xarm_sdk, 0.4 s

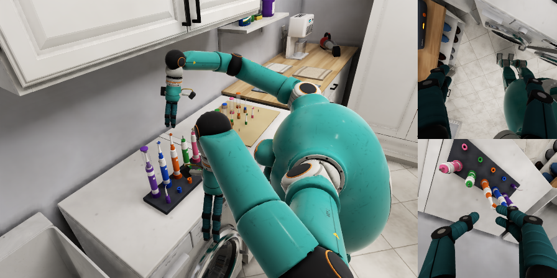R 530 -63 290, 16 17 -97, -28 95 12, 29, tips 0 -23 145, 12 23 147, -12 22 146. L 246 313 277, 0 1 -100, 0 -100 -1, 126, tips 0 75 145, 12 -74 147, -12 -74 147. Base. Camera 120 717 772, 27 -79 -55, -96 -27 -7
right.set_servo_cartesian([530.5, -63.4, 290.3, 173.0, 11.4, -164.8])
right.set_gripper_position(195)
right.move_thumb(0.0, -23.4, 145.2)
right.move_index(11.5, 23.1, 146.9)
right.move_middle(-11.5, 22.2, 146.3)
left.set_servo_cartesian([246.1, 312.6, 276.9, -179.5, 0.0, 0.1])
left.set_gripper_position(850)
left.move_thumb(0.0, 75.1, 145.4)
left.move_index(11.5, -74.1, 146.5)
left.move_middle(-11.5, -74.1, 146.5)
base.move(0.0, 0.0, 0.0)

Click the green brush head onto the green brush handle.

right.set_servo_cartesian([492.9, -145.5, 292.3, 173.5, 11.6, -164.0])
right.set_gripper_position(193)
right.move_thumb(0.0, -23.6, 145.5)
right.move_index(11.5, 23.2, 147.0)
right.move_middle(-11.5, 22.3, 146.2)
left.set_servo_cartesian([245.8, 312.1, 277.1, -179.5, 0.0, 0.1])
base.move(0.0, -0.1, 0.0)
